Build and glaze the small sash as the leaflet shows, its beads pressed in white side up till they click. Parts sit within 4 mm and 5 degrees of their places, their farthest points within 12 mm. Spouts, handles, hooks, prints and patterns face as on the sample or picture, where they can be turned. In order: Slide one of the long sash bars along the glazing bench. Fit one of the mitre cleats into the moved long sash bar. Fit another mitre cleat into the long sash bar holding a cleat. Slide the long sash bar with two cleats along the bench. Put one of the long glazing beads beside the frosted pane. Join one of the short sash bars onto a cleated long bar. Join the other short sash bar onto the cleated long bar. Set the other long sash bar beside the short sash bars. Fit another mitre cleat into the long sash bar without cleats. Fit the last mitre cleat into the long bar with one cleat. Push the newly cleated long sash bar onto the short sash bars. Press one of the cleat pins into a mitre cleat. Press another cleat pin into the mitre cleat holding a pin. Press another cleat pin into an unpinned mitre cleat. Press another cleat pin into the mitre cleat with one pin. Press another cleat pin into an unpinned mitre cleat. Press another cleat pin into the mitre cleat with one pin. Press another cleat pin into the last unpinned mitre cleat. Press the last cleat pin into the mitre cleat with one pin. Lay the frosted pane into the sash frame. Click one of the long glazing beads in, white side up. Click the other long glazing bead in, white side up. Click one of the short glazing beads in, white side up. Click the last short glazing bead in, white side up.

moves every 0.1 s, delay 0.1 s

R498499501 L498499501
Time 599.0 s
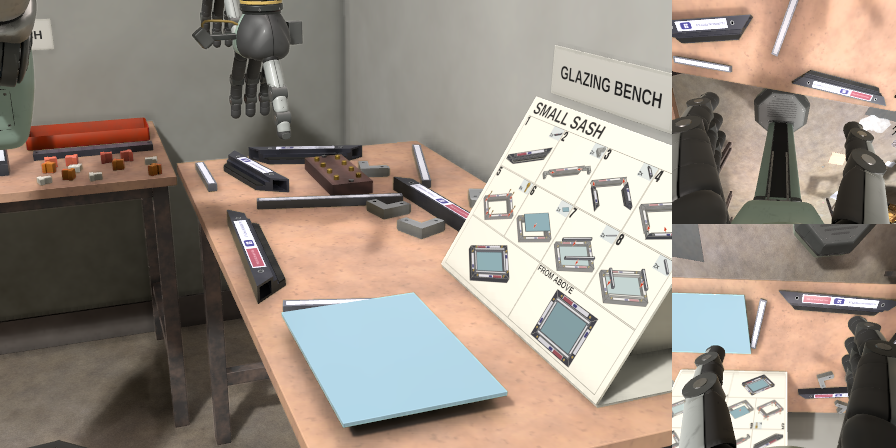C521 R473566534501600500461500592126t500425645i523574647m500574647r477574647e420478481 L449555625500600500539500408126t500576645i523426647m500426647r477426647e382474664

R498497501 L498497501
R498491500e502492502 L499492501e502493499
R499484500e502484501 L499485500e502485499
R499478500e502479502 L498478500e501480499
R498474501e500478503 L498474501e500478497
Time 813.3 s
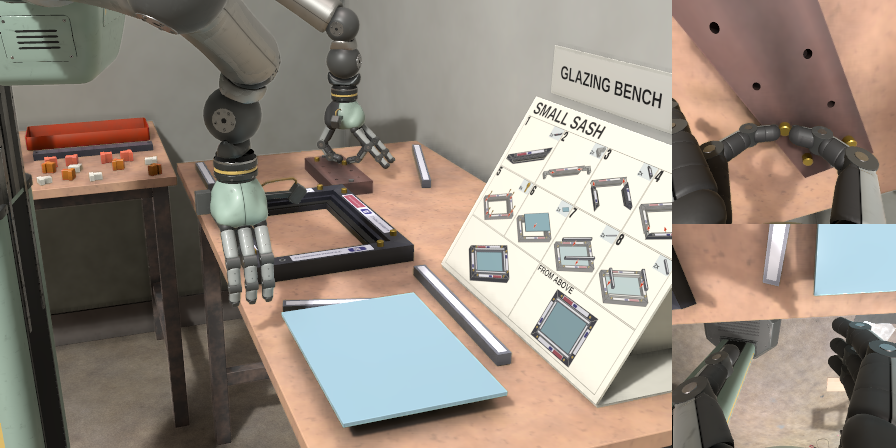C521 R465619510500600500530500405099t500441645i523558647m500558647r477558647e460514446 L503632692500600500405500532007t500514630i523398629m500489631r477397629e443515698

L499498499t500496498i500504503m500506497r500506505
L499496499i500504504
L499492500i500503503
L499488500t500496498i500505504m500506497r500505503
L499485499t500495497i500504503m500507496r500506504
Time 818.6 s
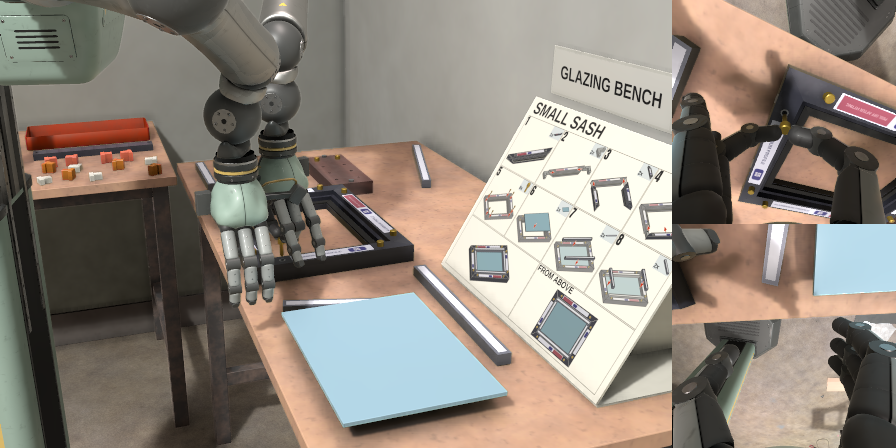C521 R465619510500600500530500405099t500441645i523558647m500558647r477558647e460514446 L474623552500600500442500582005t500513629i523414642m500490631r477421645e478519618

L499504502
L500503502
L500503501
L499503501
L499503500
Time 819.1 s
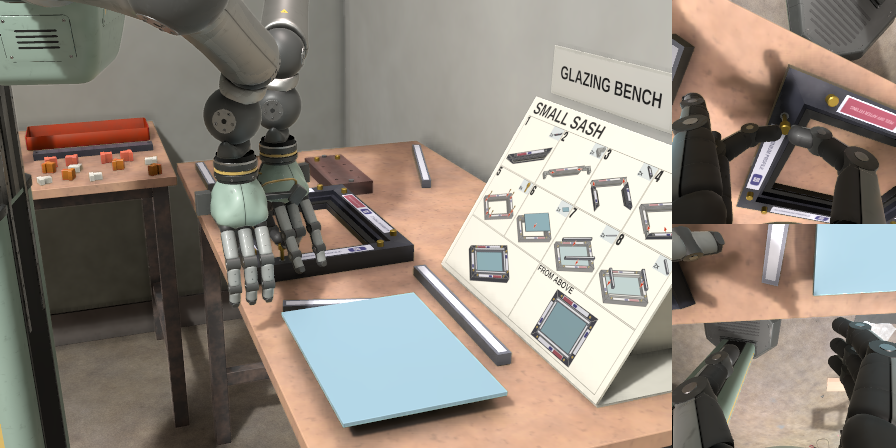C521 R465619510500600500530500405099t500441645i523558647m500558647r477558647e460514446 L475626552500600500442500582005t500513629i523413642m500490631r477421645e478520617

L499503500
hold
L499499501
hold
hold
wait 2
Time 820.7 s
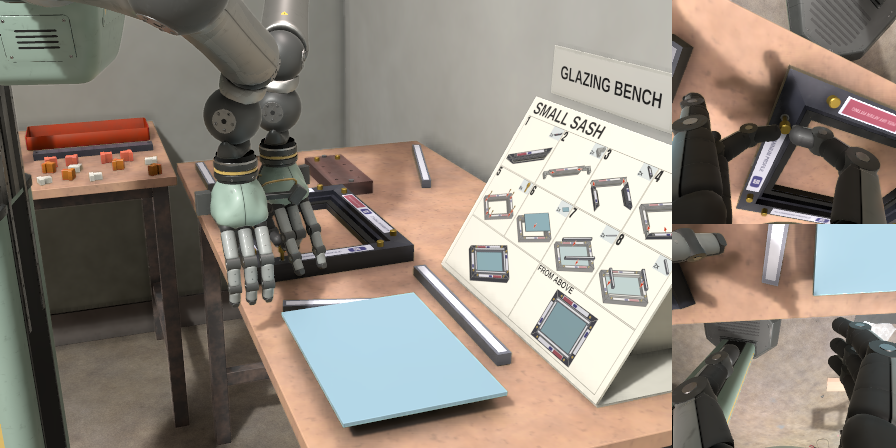C521 R465619510500600500530500405099t500441645i523558647m500558647r477558647e460514446 L475627552500600500442500582009t500515629i523413641m500489631r477420645e477521617

L499495501t500494500m500505500
L499497501
Lt500495500m500505500
L499500501t500496500m500505500
Lt500496500
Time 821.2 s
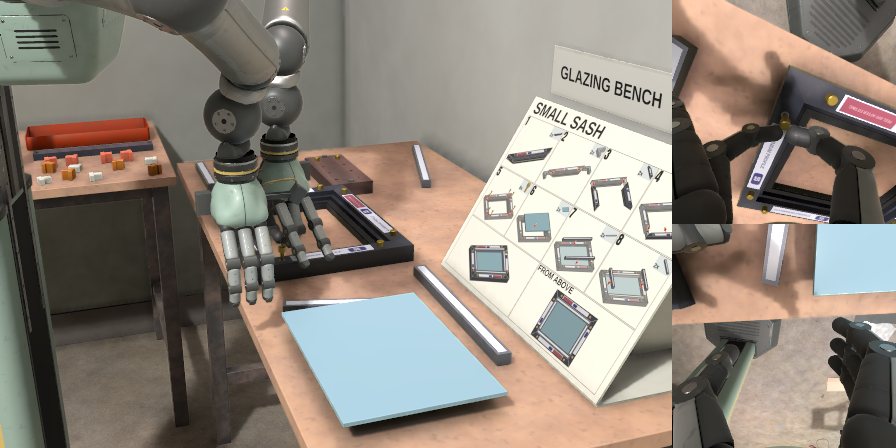C521 R465619510500600500530500405099t500441645i523558647m500558647r477558647e460514446 L475625552499600499442500582001t500511629i523400631m500492631r477399631e478520618

L498501501t500500499m500501499
Lt500496497i500499499m500508496r500500499
L499502501t500498498i500504503m500504498r500504503
L499506501r500504503
L498512502i500503502
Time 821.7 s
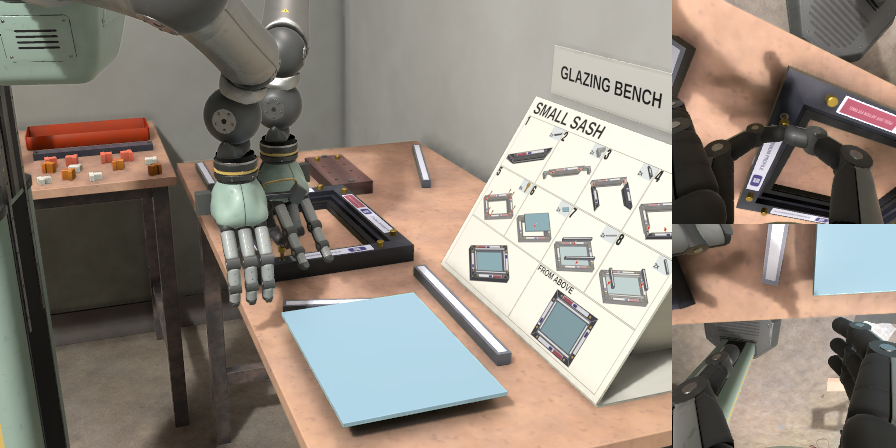C521 R465619510500600500530500405099t500441645i523558647m500558647r477558647e460514446 L474626552499600499442500582000t500509629i523401633m500495631r477402634e478521618

L498519503t500496498i500499499m500507497
L498524503t500491495m500515491r500497498
L498525504t500487493i500498499m500521486r500499499
L499522504i500501500m500521488r500501500
L501519505i500502501r500503502
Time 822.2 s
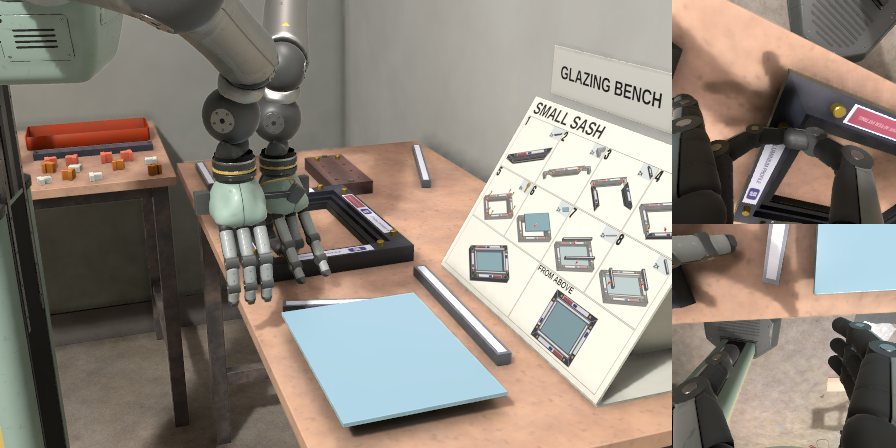C521 R464619510500600500530500405099t500441645i523558647m500558647r477558647e460514446 L474631552499600499442501582000t500507624i523408638m500495626r477407637e477525618

L503519507i500504502r500506504
L501519508t500487496i500507504m500521490r500507504
L498519509501499501500i500507504
L495519507i500507504r500504502
L493519504i500506503r500505502
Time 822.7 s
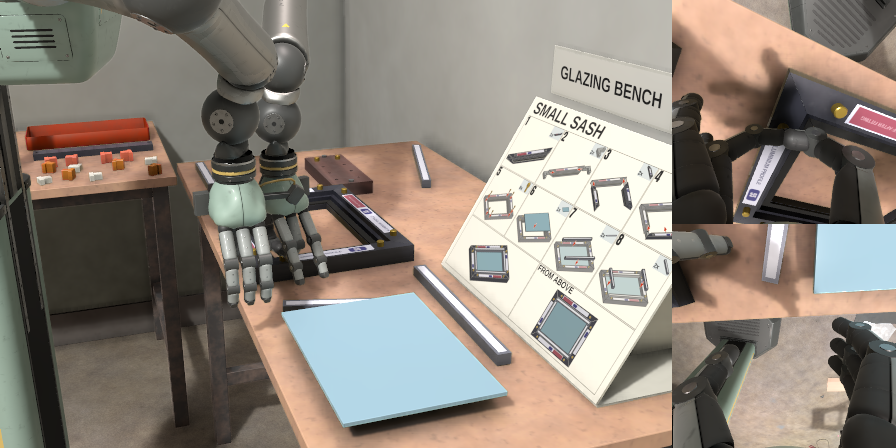C521 R464619510500600500530500405099t500441645i523558647m500558647r477558647e460514446 L474631552500600498442502582000t500507623i523414641m500495625r477415642e477525619

L494519501r500505503
L496519499i500503501r500505502
L499519499i500503501r500504502
L501518500
L500518503
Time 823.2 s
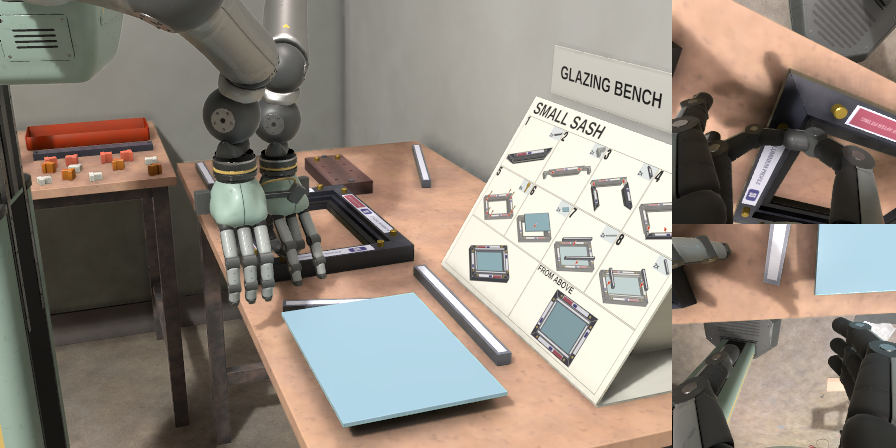C521 R464619511500600500530500405099t500441645i523558647m500558647r477558647e460514446 L474631552500600498442502582000t500507623i523421645m500495624r477421645e477525618

L498516505t500488496m500521491
L498505504t500493499i500494497m500513496r500494497e500499499
L499492502t500504504i500486492m500499503r500486492
L499487501t500512505i500481489m500488505r500477485
L498485501t500512504i500485490m500487503r500481487
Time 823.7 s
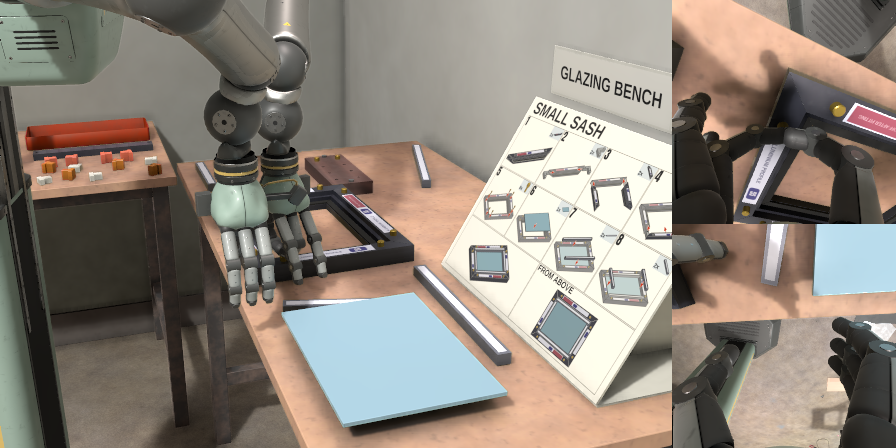C521 R465620510500600500530500405099t500441645i523558647m500558647r477558647e460514446 L475630552499600499442500582000t500508626i523417642m500495627r477417643e477524618

L497488502t500509502i500489492
L498491501i500493494r500495496
Li500495496
hold
hold
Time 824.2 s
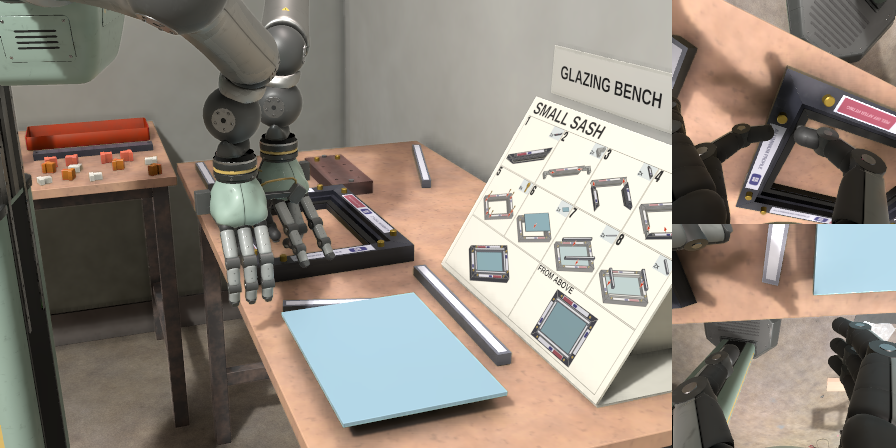C521 R465619510500600500530500405099t500441645i523558647m500558647r477558647e460514446 L474625552499600499442500581019t500519629i523399630m500483631r477397629e478521619

hold
L499494501
L499490501
L499490501
L498492502500501500500
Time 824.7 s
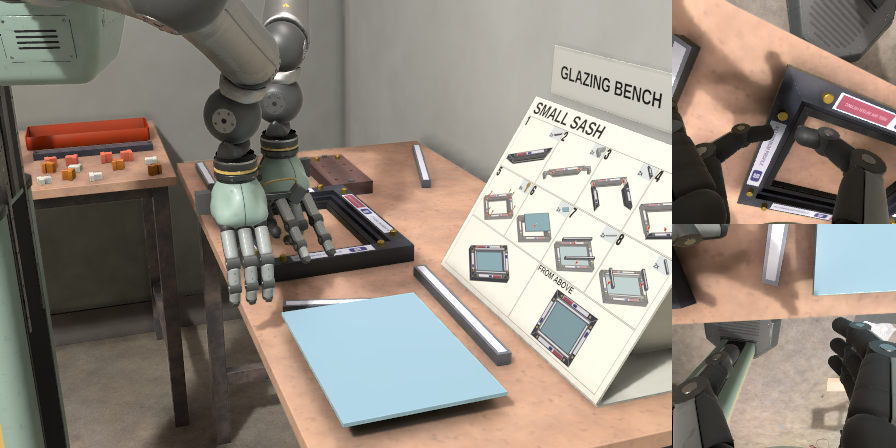C521 R465619510500600500530500405099t500441645i523558647m500558647r477558647e460514446 L475623552499600499442500582020t500520629i523397629m500482631r477397629e478519619

L500495510500505500500
L501498521500510500500
L502500536500517500500e502488529
L502500547500522500500
L503499552500524500500
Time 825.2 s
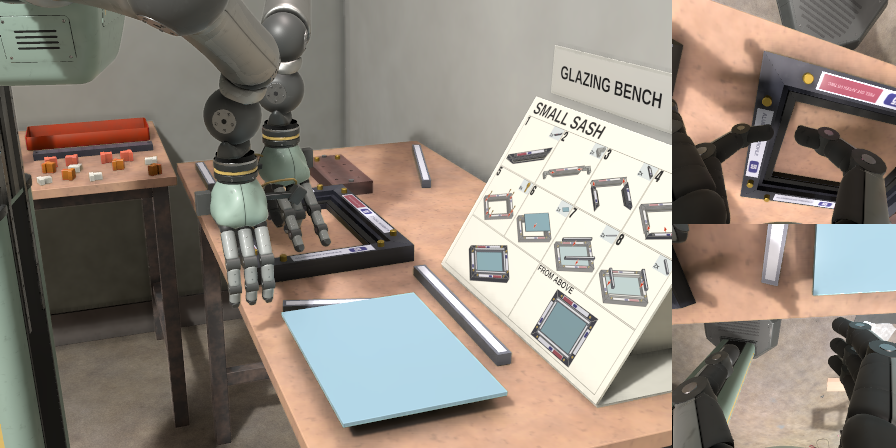C521 R465619510500600500530500405099t500441645i523558647m500558647r477558647e460514446 L475621561499600499455500589020t500520629i523397629m500482631r477397629e479516627

L503499553500525500500
L503499552500525500500
L503499553500526500500e490485542
L503499552500525501500
L503498552501525500500
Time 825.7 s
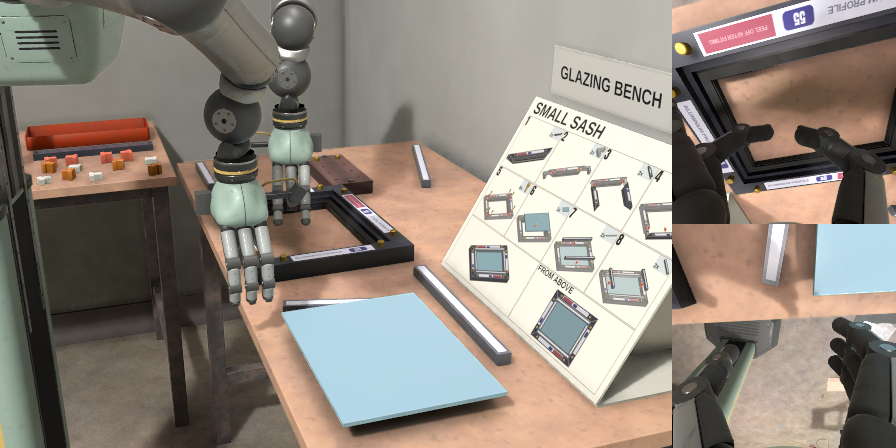C521 R465619510500600500530500405099t500441645i523558647m500558647r477558647e460514446 L478621589499600499501501600020t500520629i523397629m500482631r477397629e475508652

L503499552501526500500
L503499552500526500500e478499543
L503499552500525500500e472507549
L502499553500525500500e470506545
L503499553500526500500e468506541
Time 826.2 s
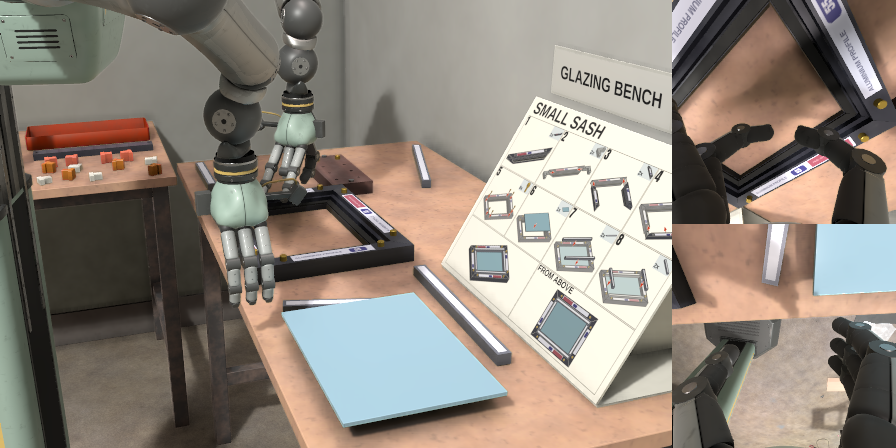C521 R465619510500600500530500405099t500441645i523558647m500558647r477558647e460514446 L480620618499600500547500588020t500520629i523397629m500482631r477397629e464505676

L503499552500526500500e467506537
L503500551500525500500e468501532
L503499551500526500500e468504528
L504499552501526499500e469504524
L503499552500526499500e469504522
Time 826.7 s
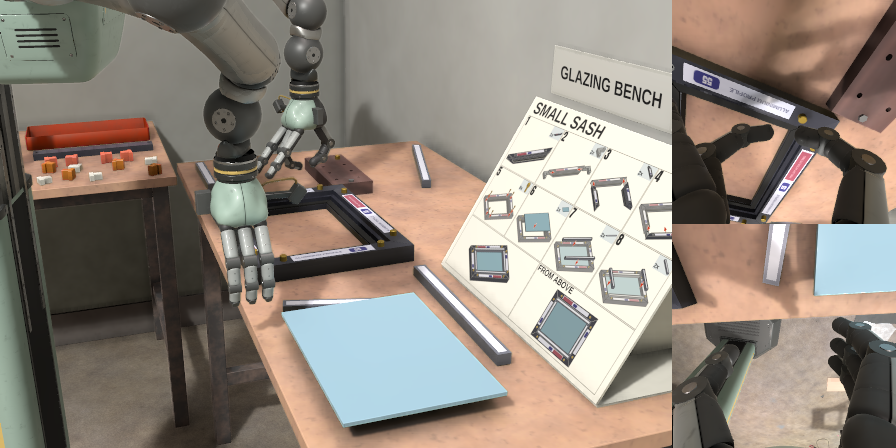C521 R465619510500600500530500405099t500441645i523558647m500558647r477558647e460514446 L482620646499600500583501556020t500520629i523397629m500482631r477397629e445507696

L504498552500526500500e471505520
L503499551500525500500e476502514
L503500551500526500500
L504498551500526499500e481503509
L503498551501525499500e483505507
